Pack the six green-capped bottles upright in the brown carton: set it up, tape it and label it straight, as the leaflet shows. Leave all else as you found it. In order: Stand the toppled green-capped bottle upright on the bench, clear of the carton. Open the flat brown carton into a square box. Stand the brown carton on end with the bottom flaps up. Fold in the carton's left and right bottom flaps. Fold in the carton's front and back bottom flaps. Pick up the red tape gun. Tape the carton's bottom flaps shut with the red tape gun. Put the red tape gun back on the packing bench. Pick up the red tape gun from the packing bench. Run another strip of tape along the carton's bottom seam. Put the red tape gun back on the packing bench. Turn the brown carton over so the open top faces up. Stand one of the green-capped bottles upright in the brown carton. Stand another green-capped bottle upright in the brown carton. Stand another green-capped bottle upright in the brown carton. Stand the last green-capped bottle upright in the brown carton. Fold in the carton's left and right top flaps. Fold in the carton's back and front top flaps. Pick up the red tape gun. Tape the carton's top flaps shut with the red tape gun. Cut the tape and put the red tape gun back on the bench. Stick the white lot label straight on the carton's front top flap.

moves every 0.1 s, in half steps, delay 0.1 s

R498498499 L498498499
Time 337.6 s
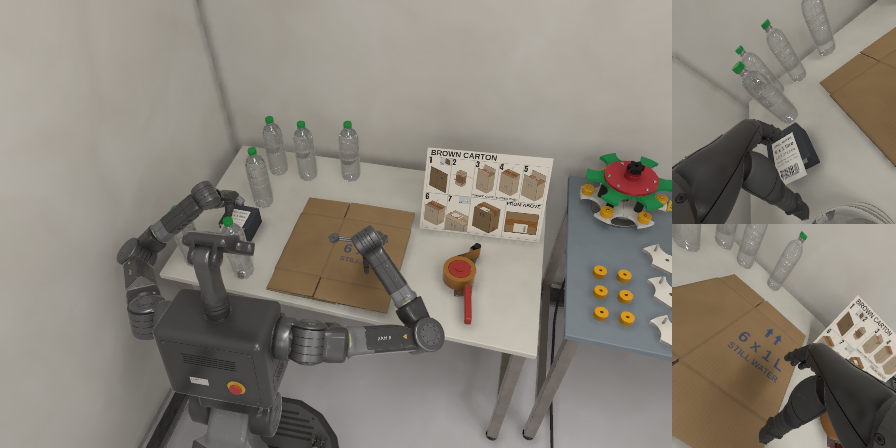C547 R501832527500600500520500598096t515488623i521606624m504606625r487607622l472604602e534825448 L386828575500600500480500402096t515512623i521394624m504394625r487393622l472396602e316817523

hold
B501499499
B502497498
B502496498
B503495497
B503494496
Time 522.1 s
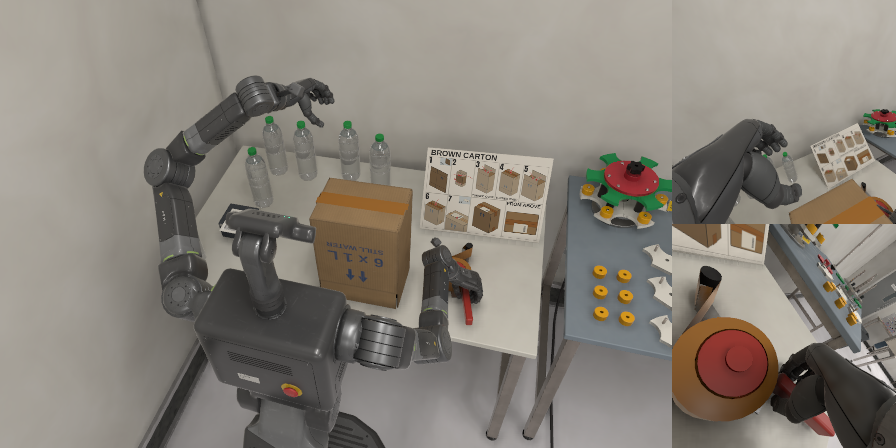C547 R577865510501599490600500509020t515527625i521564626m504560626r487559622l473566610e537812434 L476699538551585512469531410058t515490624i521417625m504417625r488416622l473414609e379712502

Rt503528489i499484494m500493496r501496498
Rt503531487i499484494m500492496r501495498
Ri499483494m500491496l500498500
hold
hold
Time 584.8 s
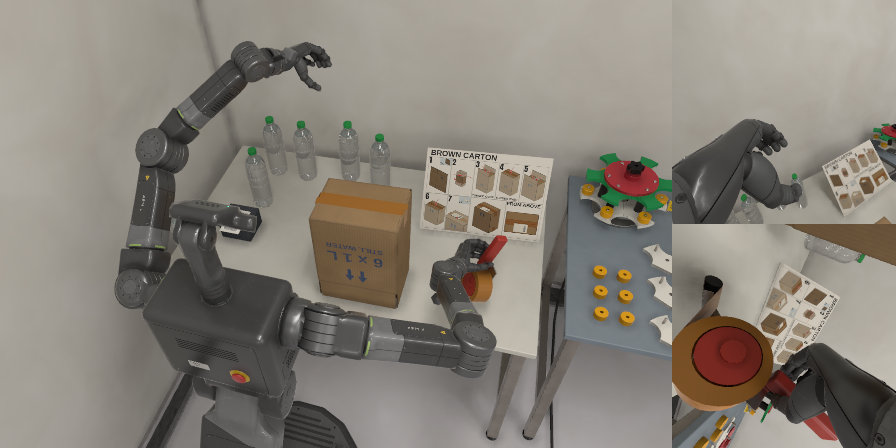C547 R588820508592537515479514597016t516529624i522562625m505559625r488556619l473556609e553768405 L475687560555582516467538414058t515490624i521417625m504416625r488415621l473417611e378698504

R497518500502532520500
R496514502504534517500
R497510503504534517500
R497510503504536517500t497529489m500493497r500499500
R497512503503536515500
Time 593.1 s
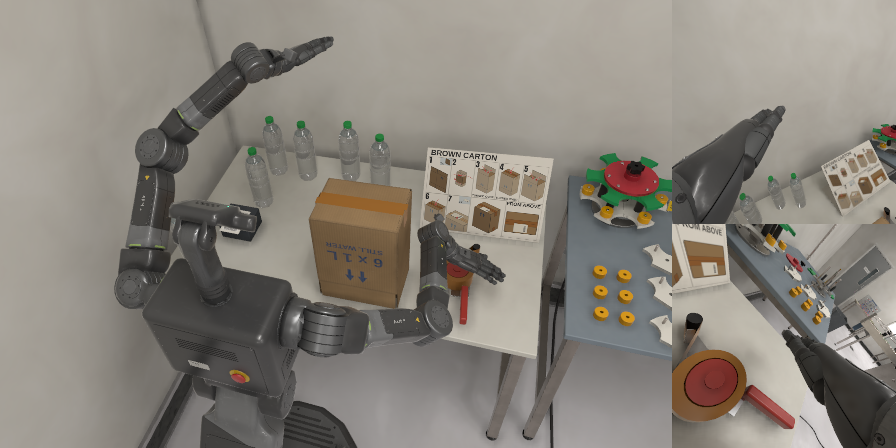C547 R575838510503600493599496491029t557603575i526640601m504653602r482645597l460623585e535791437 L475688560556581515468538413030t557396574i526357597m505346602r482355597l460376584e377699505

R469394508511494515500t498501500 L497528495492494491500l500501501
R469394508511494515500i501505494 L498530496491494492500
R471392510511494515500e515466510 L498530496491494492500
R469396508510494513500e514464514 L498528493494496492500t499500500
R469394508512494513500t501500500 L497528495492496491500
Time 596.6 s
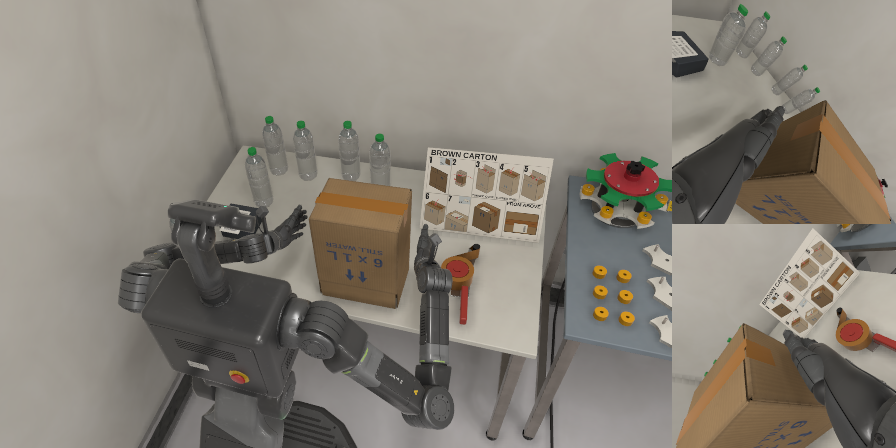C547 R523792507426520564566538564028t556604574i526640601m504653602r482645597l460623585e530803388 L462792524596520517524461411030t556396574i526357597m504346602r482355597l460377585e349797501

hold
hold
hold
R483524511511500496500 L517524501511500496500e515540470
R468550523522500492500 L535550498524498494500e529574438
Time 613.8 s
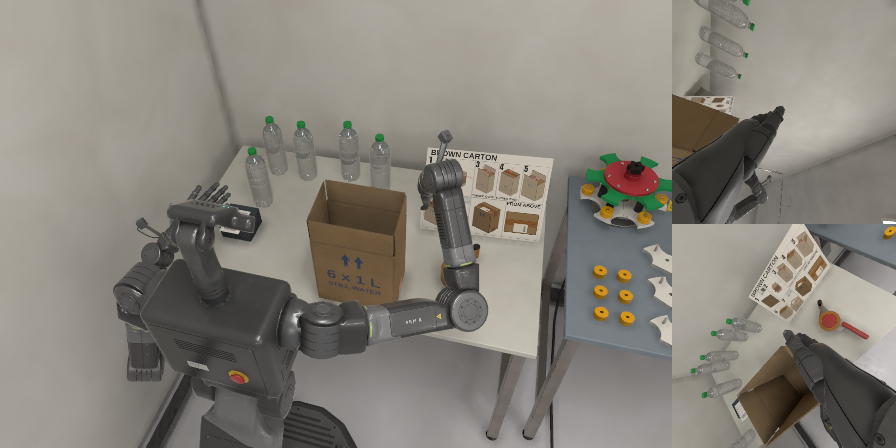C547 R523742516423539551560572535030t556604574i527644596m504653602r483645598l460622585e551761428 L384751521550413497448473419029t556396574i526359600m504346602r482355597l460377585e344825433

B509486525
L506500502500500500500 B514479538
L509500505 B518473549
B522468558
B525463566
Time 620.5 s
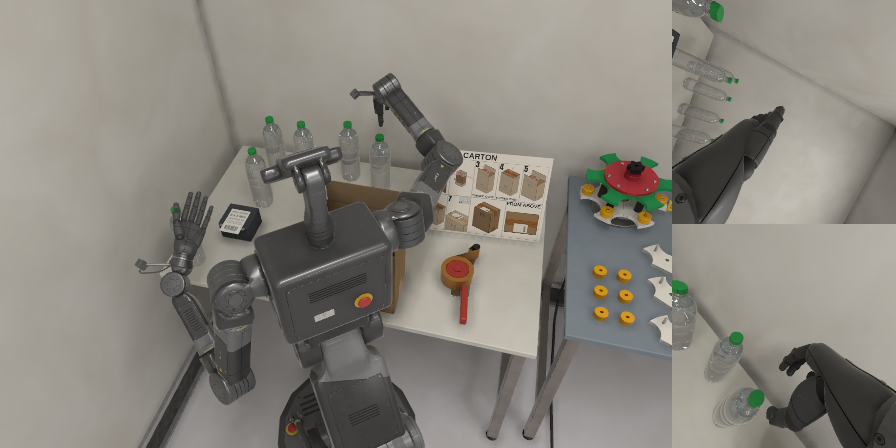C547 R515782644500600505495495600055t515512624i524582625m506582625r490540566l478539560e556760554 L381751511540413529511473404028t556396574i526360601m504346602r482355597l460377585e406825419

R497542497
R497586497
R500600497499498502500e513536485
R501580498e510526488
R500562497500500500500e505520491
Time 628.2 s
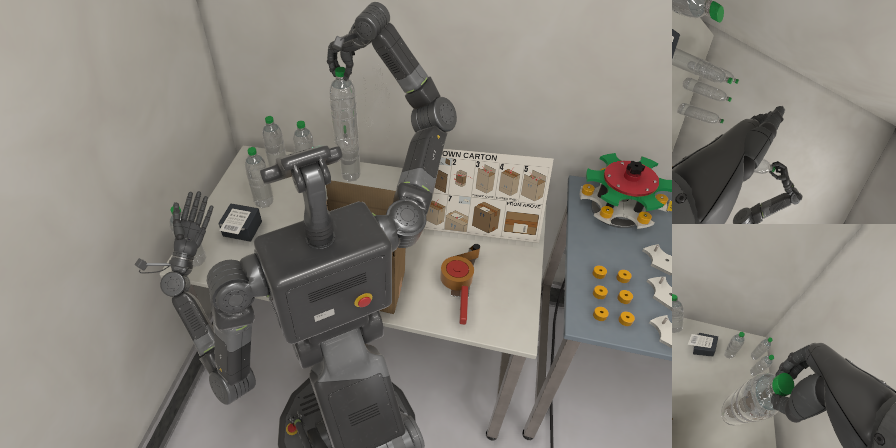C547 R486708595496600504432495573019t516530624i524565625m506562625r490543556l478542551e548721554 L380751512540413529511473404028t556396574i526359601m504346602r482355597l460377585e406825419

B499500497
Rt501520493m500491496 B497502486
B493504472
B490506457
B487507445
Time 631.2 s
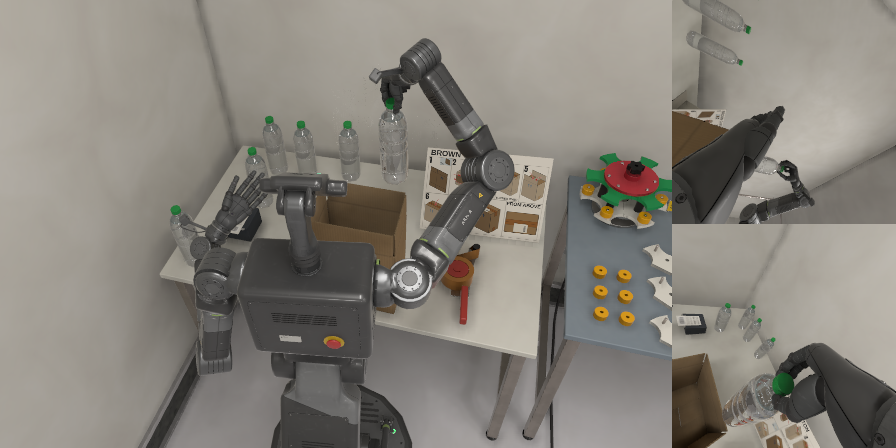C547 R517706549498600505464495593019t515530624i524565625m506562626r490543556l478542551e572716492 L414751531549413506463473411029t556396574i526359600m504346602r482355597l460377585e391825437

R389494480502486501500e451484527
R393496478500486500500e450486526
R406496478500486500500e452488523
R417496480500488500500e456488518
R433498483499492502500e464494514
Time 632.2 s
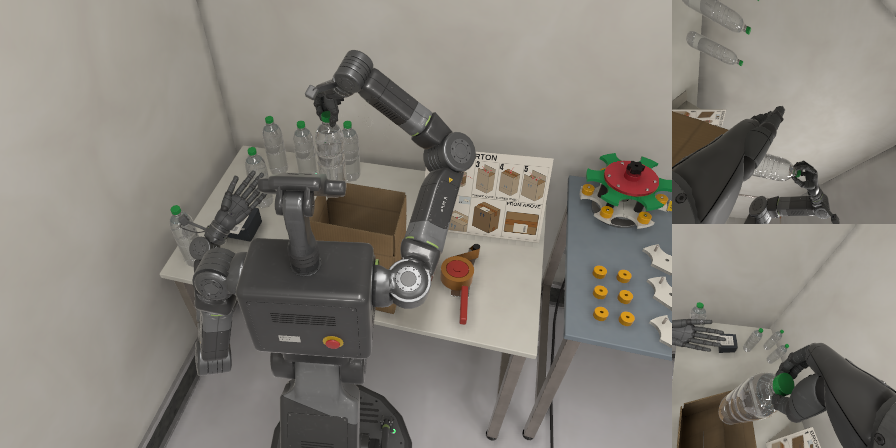C547 R478708541497600505447494585019t515530624i524565625m506562626r490543556l478542551e551711502 L413751531549413506463473411029t556396574i526359600m504346602r482355597l460377585e391825437

hold
hold
hold
hold
R504492495
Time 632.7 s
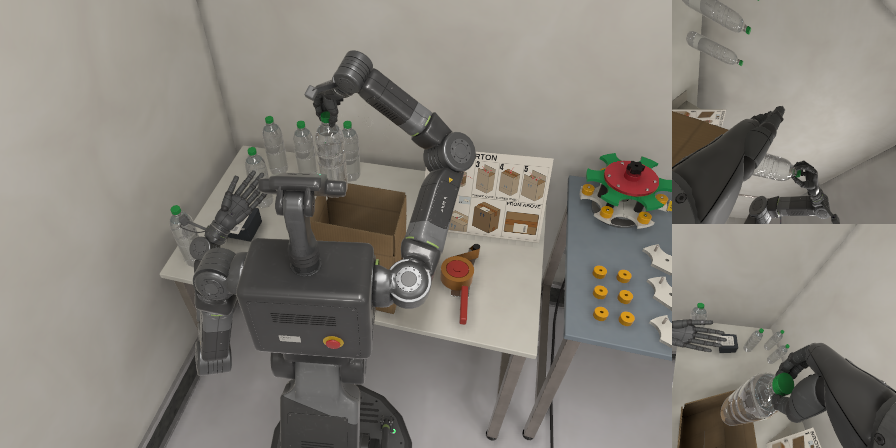C547 R478708541497600505447494585019t515530624i524565625m506562625r490543556l478542551e551711502 L413751531549413506463473411029t556396574i526359600m504346602r482355597l460377585e391825437

R505492494
hold
hold
hold
R501512498500506500500
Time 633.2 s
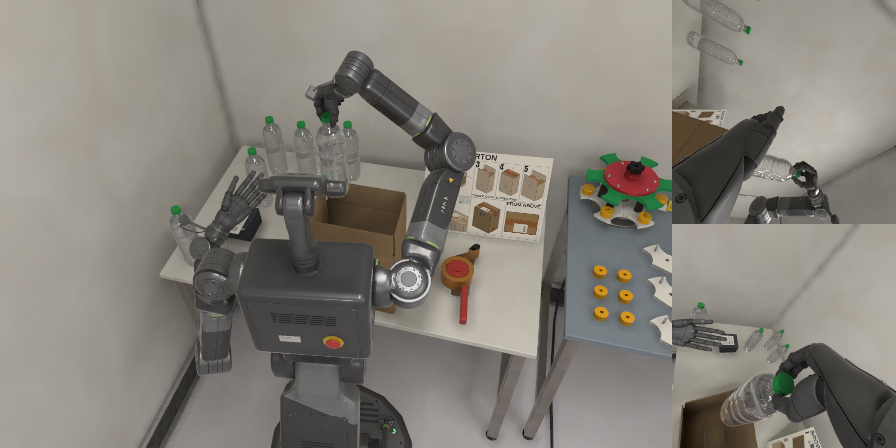C547 R478708541497600505447494585019t515530624i524565625m506562625r490543556l478542551e551711502 L413751531549413506463473411029t556396574i526359600m504346602r482355597l460377585e391825437

R501536498500512500500 Li500500499
R502562501500520500500
R502576504500528500500
R500588506500532500500 Li501496495
R498588509500534500500
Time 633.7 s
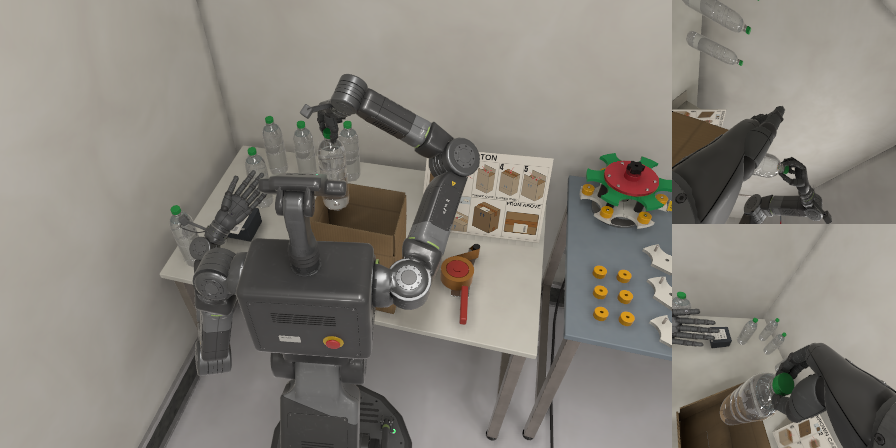C547 R478724542498600505463495593019t515530624i524565625m506562625r490543556l478542551e554716503 L413751531549413506463473411028t556396574i526361603m504346602r482355597l460377585e391825437

R495586509500534500500e502528510
R496586507500534500500e497526510
R498586506503534500500e493528512 Li500497496
R499586502503536500500e488528514
R500586497503536500500e486526514
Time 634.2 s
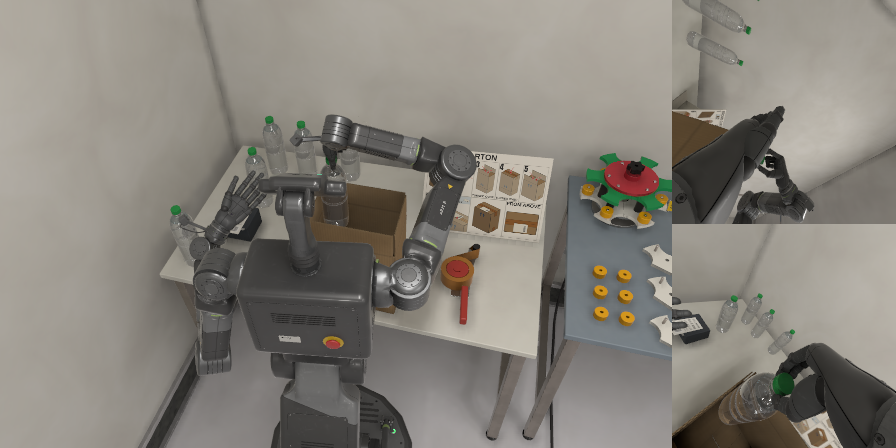C547 R477749544500600506493494600019t515530624i524565625m506562625r490543556l478542551e555725506 L413751531549413506463473411028t556396574i527359601m504346602r482355597l460377585e390825437

R500584497504536501500e484510510
R501588496504534498500i498488496m500492496e483514511
R503586497506532500500e478508510
R501588496506526500500e478510510
R501586496506518500500e480524512
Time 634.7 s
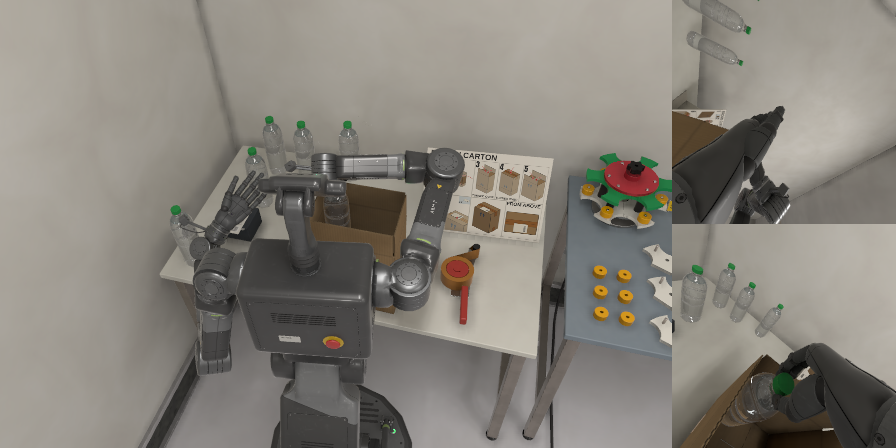C547 R477775545502600509524490597019t515530624i524565625m506562625r490543556l478542551e550731510 L413751531549413506463473411028t556396574i526359601m504346602r482355597l460377585e391825437

R501584496504510498500e485536511
R503578497504504498500e489540509 Le500500500
R503568497e493538505
R501552498504500501500e495528503
R503544497
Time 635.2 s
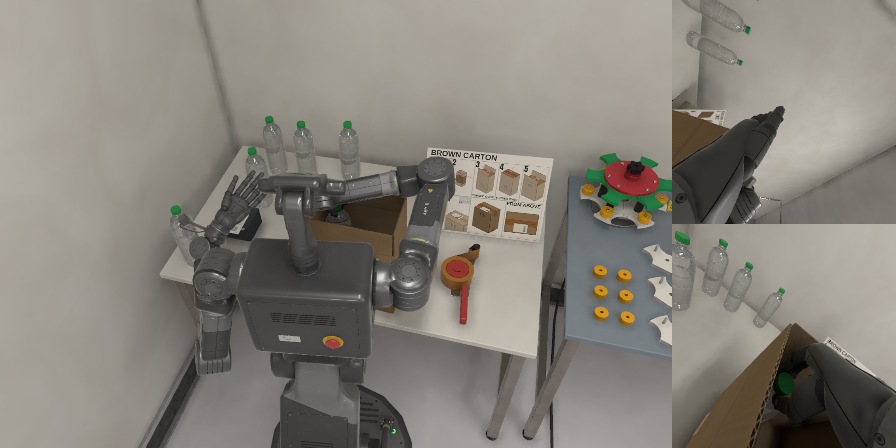C547 R477797544504599512529487595019t515530624i524565625m506562625r490543556l478542551e546740512 L413751531549413506463473411028t556396574i526359601m504346602r482355597l460377585e390825437

R503530497503500500500
R500518497
R500510497
hold
R503494497
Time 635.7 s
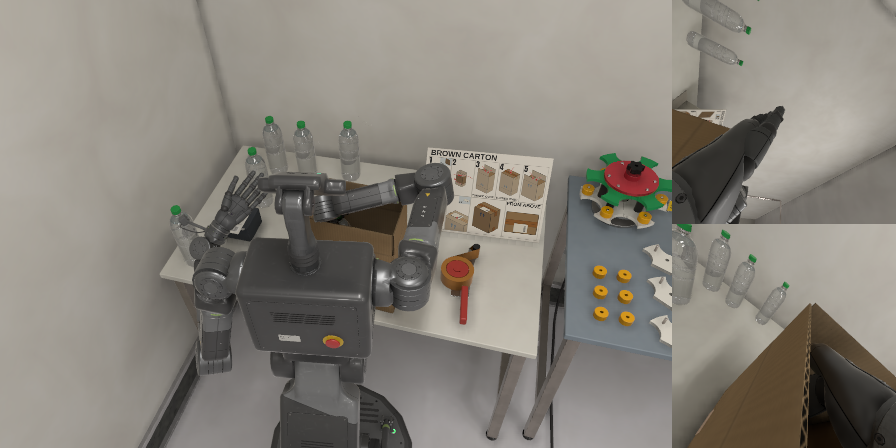C547 R477805544504599513530486595018t514530624i524565625m506562625r490543556l478542551e546745513 L413751531549413506463473411028t556396574i526359601m504346602r482355597l460377585e391824437

Rt503519494
hold
R501500498t503514496i499491497m499494498
Rt501505499i499497499m500498499
Rt500499500i500501500m500501500
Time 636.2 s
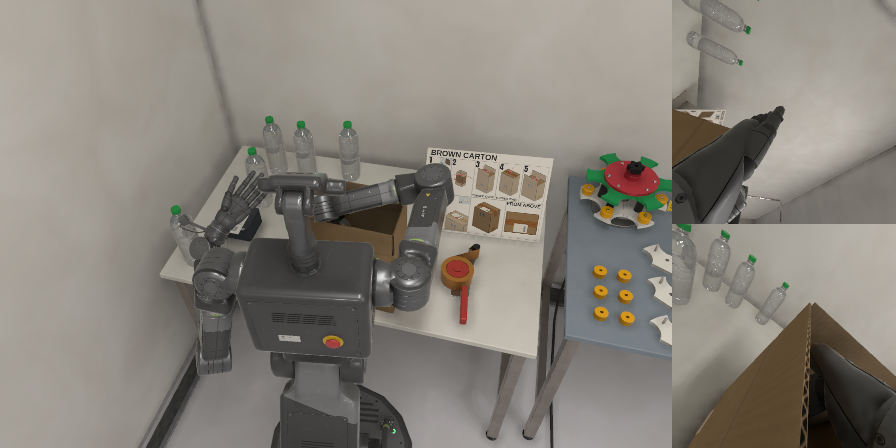C547 R477805545504599514530486594019t515530624i525565625m506562625r490543556l478542551e546746513 L413751531549413506463473411028t556396574i526359601m504346602r482355597l460377585e391824437

Rt499498500
Rt500498500i500501500m500502500
Rt500498500i500502500m500502500
Rt500495500i500505500m500507500r500499501l500499501
Rt500491500i499510499m500512499r500499502
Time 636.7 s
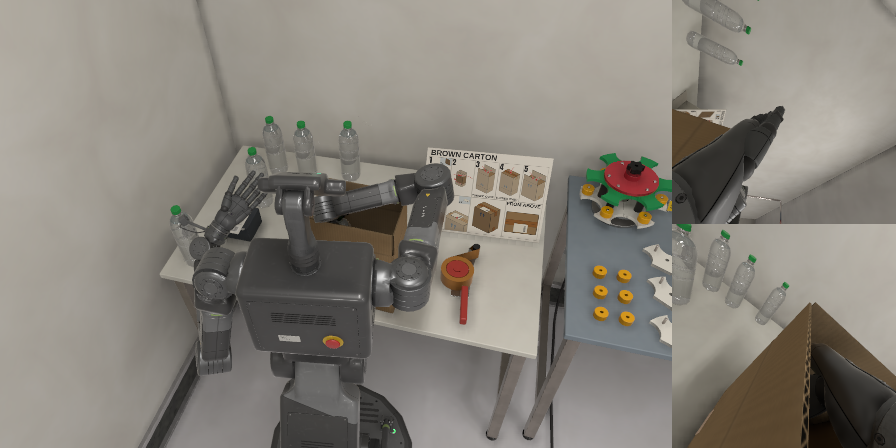C547 R477805544504599513530486594025t515528624i525569626m506566626r490543556l478542551e546746513 L413751531549413506463473411029t556396574i526359600m504346602r482355597l460377585e391824437

Ri499510499m500512498r500498506l501498505
R501498498i499508499m500509498r500499504l501499504
Ri499504500m501506499r500497505l501499506
Rt501499500i499501500r500498503
R502492501i499499500r500499503l500499504
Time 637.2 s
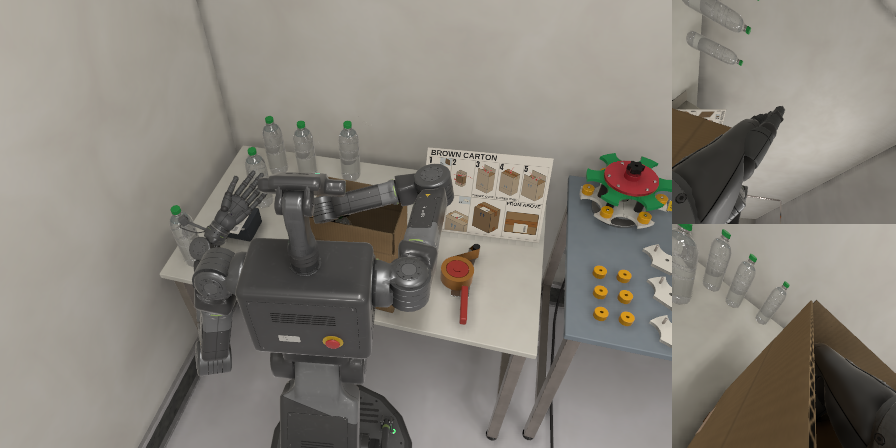C547 R477806544504599513530486595046t514519624i523582625m506579624r490540562l479540557e545746513 L413751531549413506463473411029t556396574i526359600m504346602r482355597l460377585e391824437

R502470501i500497500m500501500r500500502l500500502
R503446500i500496500m500499500l500500501
R504434498500498500500m500499501r500501501e505460497
R505430497497496500500i500497501m500498501r500501501e511454493 Le495504503
R506420492494492500500i501497501r500501501e517450489
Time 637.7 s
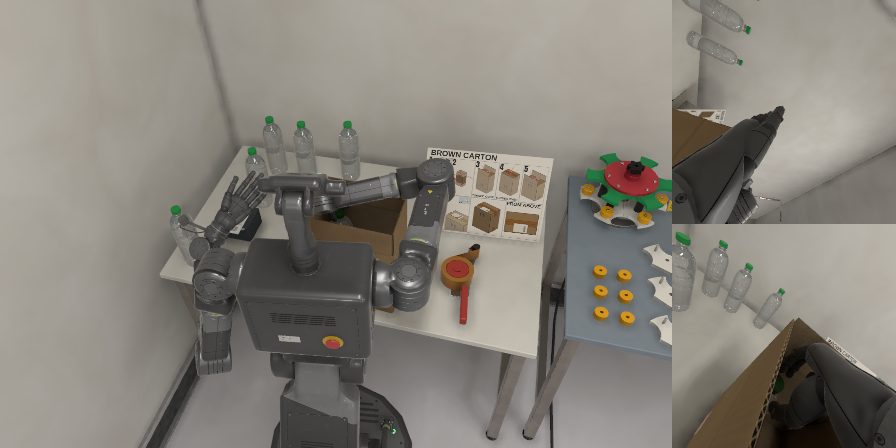C547 R477795544504599514529486595044t515519624i523578625m507578625r490540565l478539559e546741512 L413751531549413506463473411029t556396574i526359600m504346602r482355597l460377585e391825437

R507410488493488502500m500498500
R510404488493486502500i500498500m500498500
R512404486493486502500
R509400486493486502500
R507406488493486502500e518454479
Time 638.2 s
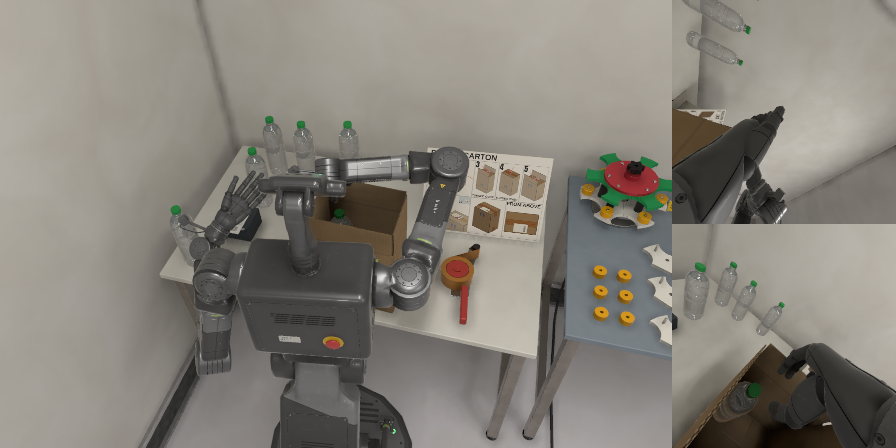C547 R479771541501600508518492598042t515519624i524575626m506576625r490540566l478539559e553729508 L413751531549413506463473411029t556396574i526359600m504346602r482355597l460377585e390825437

R506442492e510468485
hold
R503498500498500499500
hold
hold
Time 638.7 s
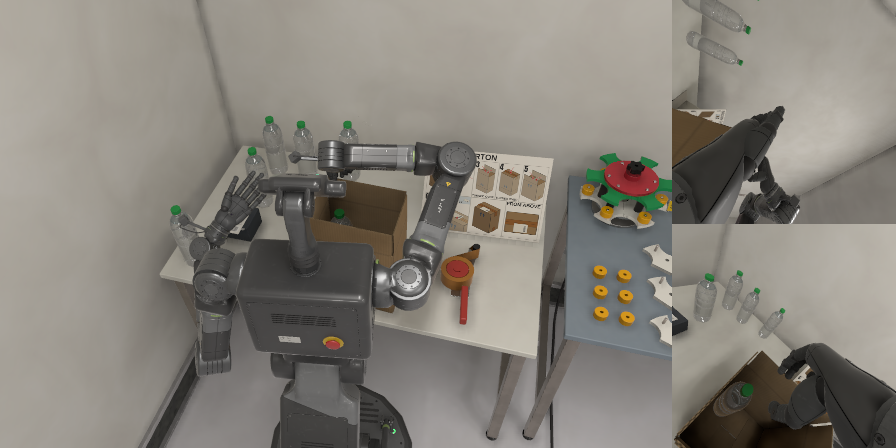C547 R480761540501600505513495599042t515519624i523575626m506576625r490540566l478539559e555722505 L413751531549413506463473411029t556396574i527359600m504346602r482355597l460377585e390825437

hold
hold
R500500500
R500500503
hold
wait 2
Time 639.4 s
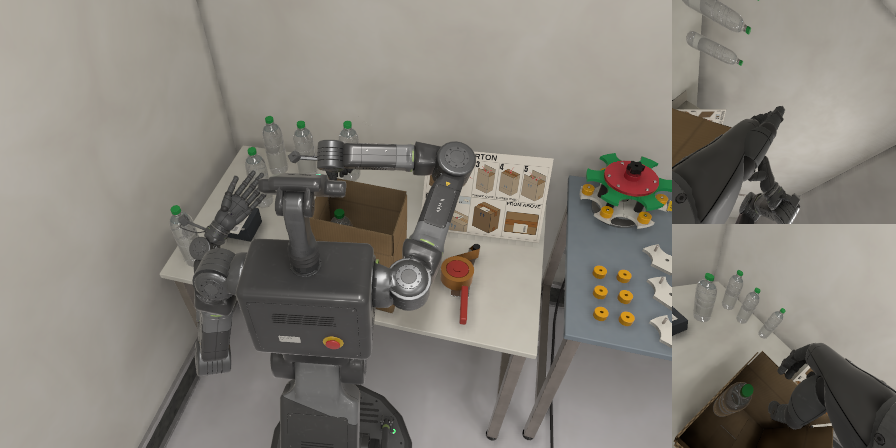C547 R480761540501600505513495599042t515519624i523575626m506576625r490540566l478539559e555722506 L413751531549413506463473411029t556396574i527359600m504346602r482355597l460377585e390825437

B501500503
B503501510
B506502520
B509504531
B512505541
B514507551
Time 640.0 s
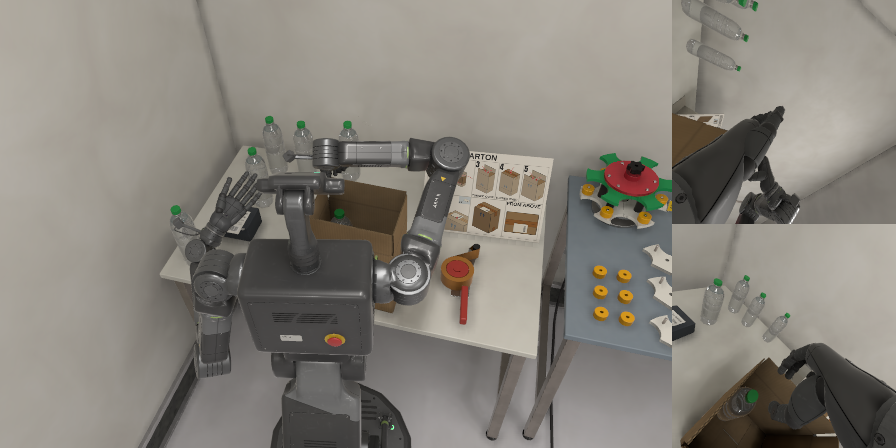C547 R474761543501600506508494600042t515519624i523575626m506576625r490540566l478539559e550722513 L408751529549413509468473409029t556396574i527359600m504346602r482355597l460377585e390825435

B516507559
B518508566
B520509571
B521510576
B521510577
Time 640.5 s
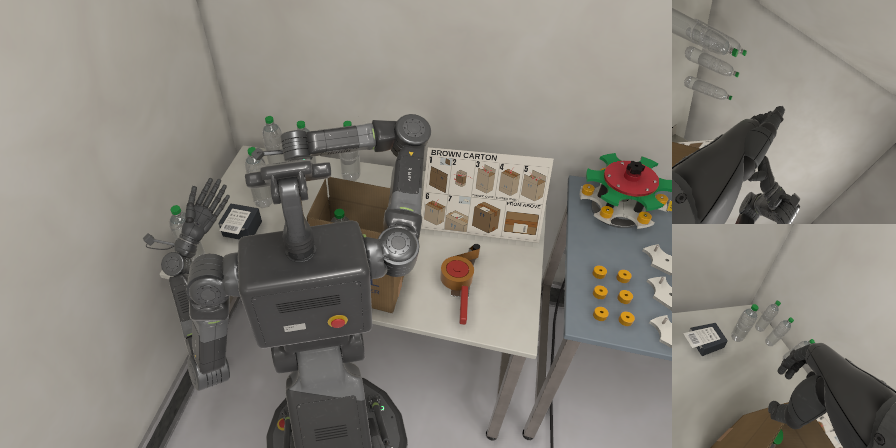C547 R446761551499600505485495599042t515519624i523575626m506576625r490540566l478539559e527722539 L385751523545413520489473404029t556396574i527359600m504346602r482355597l460377585e389825427

B522511579
B522511579
B522510578
Li500500499 B521509575
B519509569
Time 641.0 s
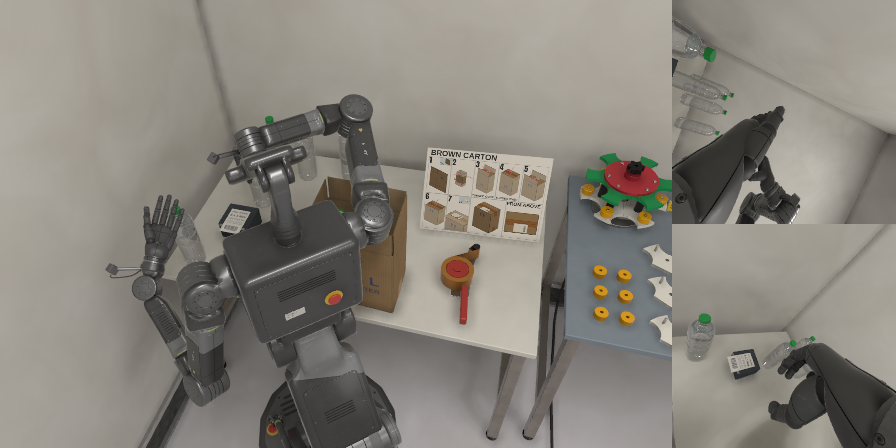C547 R408761552498600505457495590042t515519624i523575626m506576625r490540566l478539559e490722564 L357751508538413532518473405029t556396574i527359600m504346602r482355597l460377585e390825417

B517508562
Li500496495 B515507555
B513506547
B510504537
B508503527
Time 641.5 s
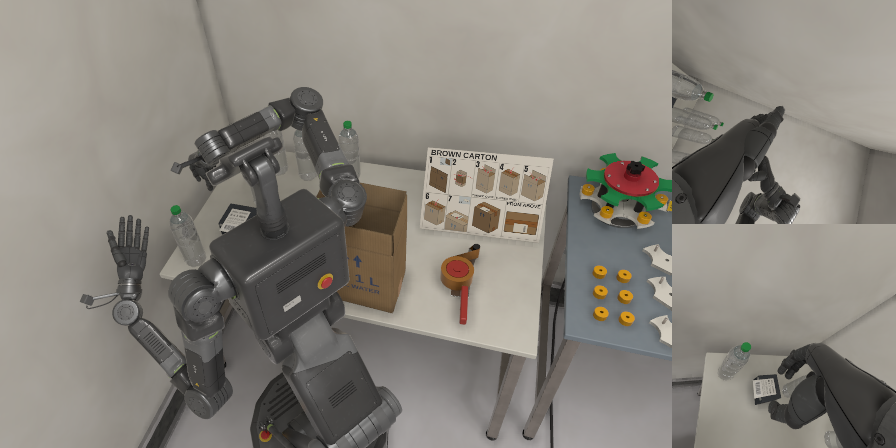C547 R380761545497600504438495578042t515519624i523575626m506576625r490540566l478539559e457722576 L341751491529413540539473412028t556396574i526360601m504346602r482355597l460377585e393825409

B505502517
hold
hold
hold
hold
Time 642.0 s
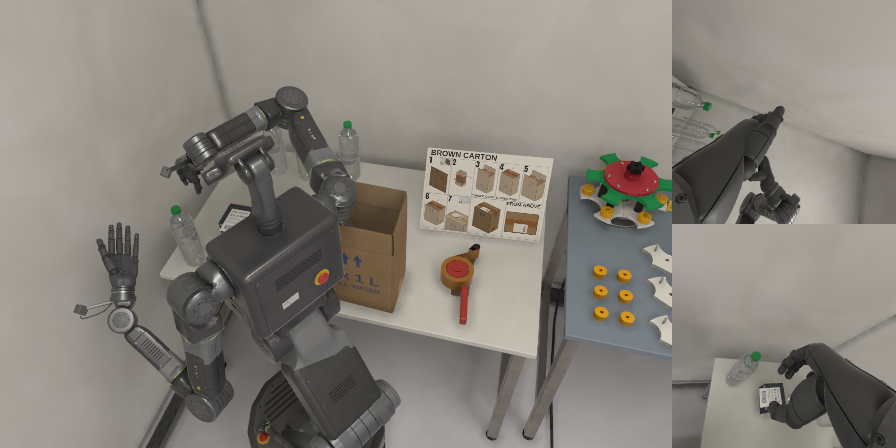C547 R373761543497600504433495574042t515519624i523575626m506576625r490540566l478539559e448722577 L337751486527413541543473414028t556396574i526359601m504346602r482355597l460377585e394825408

hold
hold
R510496547500506500500t500496501i500503500m500503500
R519492592500512500500t500493501i500507500m500507500
R527490614500514500500t500493500
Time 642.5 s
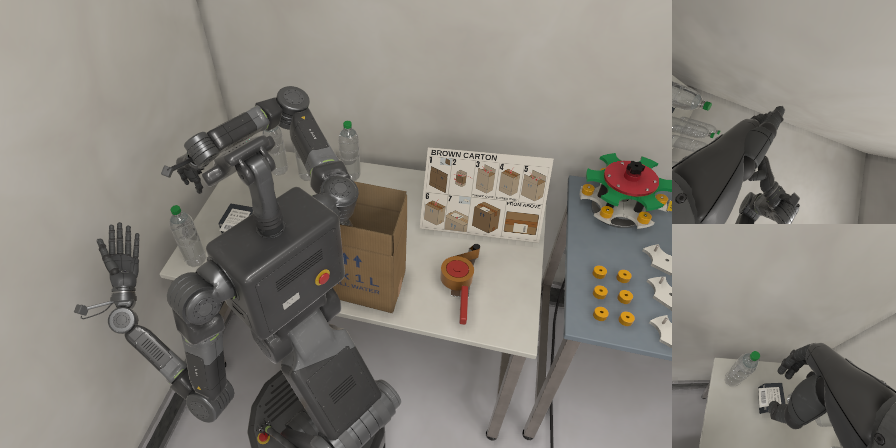C547 R374761546497600504435495575043t515518624i523576626m506576625r490540566l478539559e451723578 L337751486527413541543473414028t556396574i526359601m504346602r482355597l460377585e394825408

R529492611500514500500
R532494608500514500500e567510520
R535496605500514500500e565508516
R540498602502512501500
R547500600502512501500
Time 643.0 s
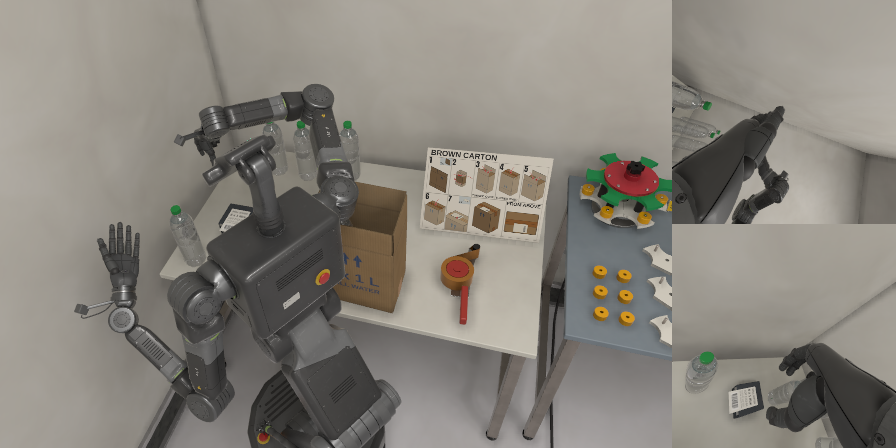C547 R381759575497600504445495583056t515511624i523582626m507582625r490540566l478539559e468726584 L338751486527413541543473414028t556396574i526359601m504346602r482355597l460377585e394825408

R554504598500512500500
R558504596500512500500
R560506593500512500500e564514502
R563508590500512500500e561512499
R566508587502512501500e561512496
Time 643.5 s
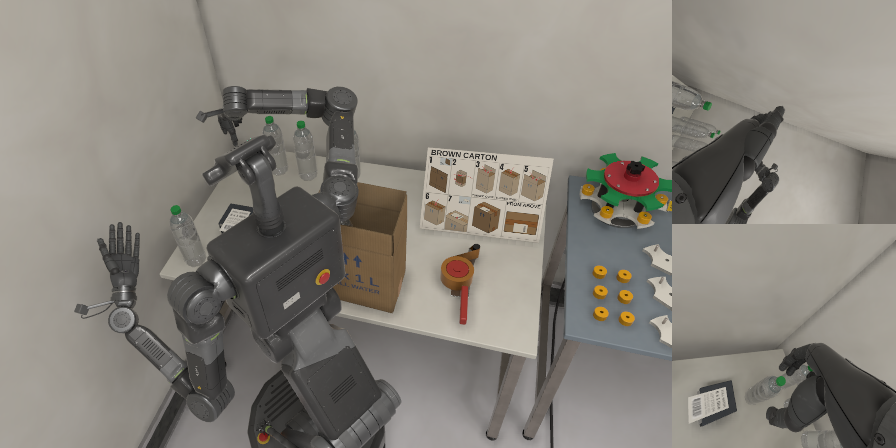C547 R395761601498600504454495589056t515511624i523582626m507582625r490540566l478539559e485731587 L338751486527413541543473414028t556396574i526359601m504346602r482355597l460377585e394825408

R570510585502512501500
R575514582501512498500
R579516577500512500500
R580516573500512500500
R583516570500512500500
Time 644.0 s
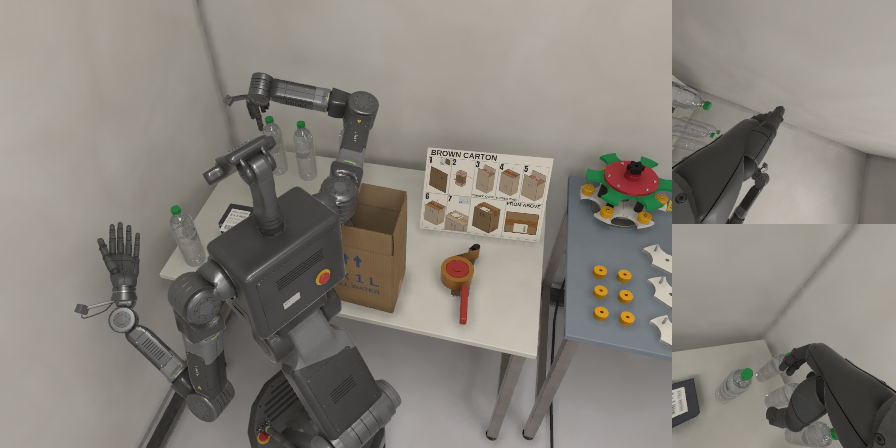C547 R414764624498600505464495593056t515511624i523582626m507582625r490540566l478539559e500736585 L338751486527413541543473414029t556396574i526359600m504346602r482355597l460377585e394825408

R584518568501512498500
R586518565501512498500e548508483
R588520561500514500500
R589520556502514501500
R593524555500514500500
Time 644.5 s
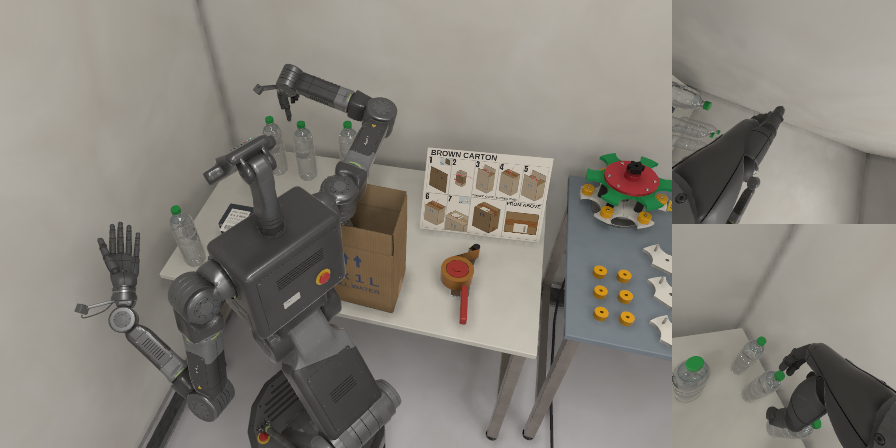C547 R437769642499600505475495597056t515511624i523582626m507582625r490540566l478539559e513739582 L338751486527413541543473414029t556396574i526359600m504346602r482355597l460377585e394825408

R592522552501514498500
R595522549501516498500
R596522547500516500500
R597524543500516500500
R599524541503518500500
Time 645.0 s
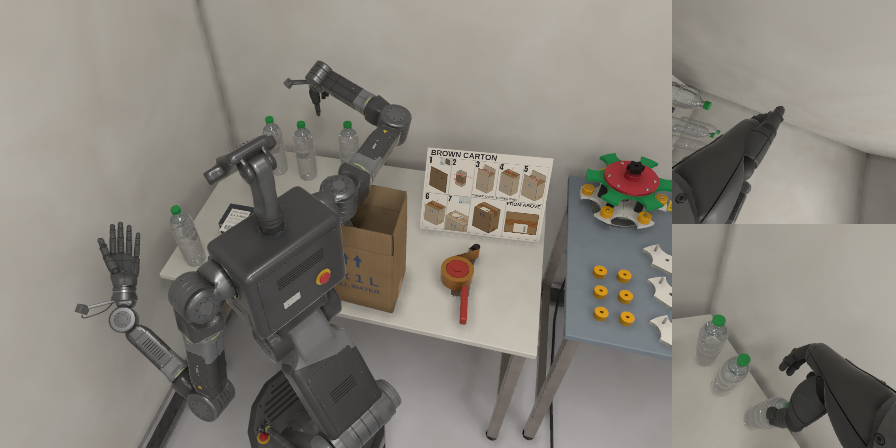C547 R463776656499600505488495599056t515511624i523582626m507582625r490540566l478539559e523743577 L338751486527413541543473414029t556396574i526359600m504346602r482355597l460377585e394825408

R597524540501518498500
R590522536500516500500
R557514522500510500500
hold
R497498500501502498500
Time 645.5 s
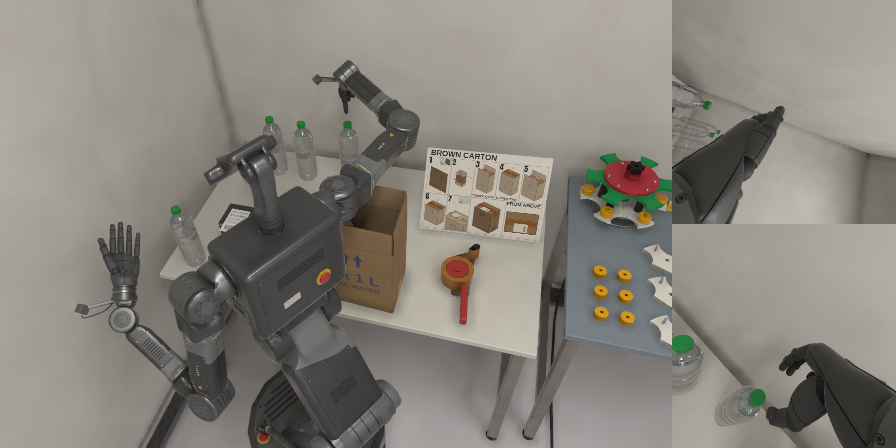C547 R486782666500600505502495600056t515511624i523582626m507582625r490540566l478539559e528745574 L338751486527413541543473414029t556396574i526359600m504346602r482355597l460377585e394825408

hold
R496498499
hold
hold
R496496499
R494496498
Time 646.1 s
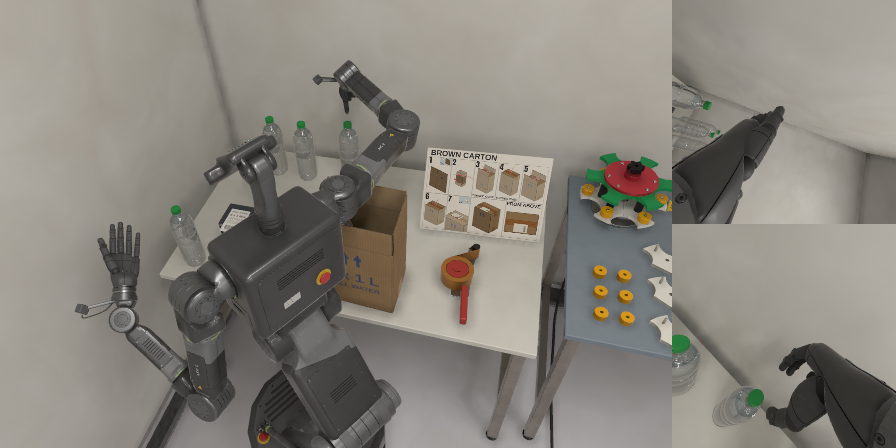C547 R486782666500600505503495600056t515511624i523582626m507582625r490540566l478539559e528745574 L338751486527413541543473414029t556396574i526359600m504346602r482355597l460377585e394825408

hold
hold
hold
R496544499
R496588499500498500500
R498600499
